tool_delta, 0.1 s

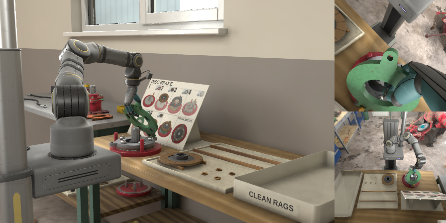R -119 301 1754, 44 84 32, -67 55 -50, 3, tips 12 34 102, 18 52 104, 5 46 101. Base. Camera 460, 0 17 99, 100 0 0

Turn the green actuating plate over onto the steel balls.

R499520498484493489505t500496502i500500500m500505501 B500500500
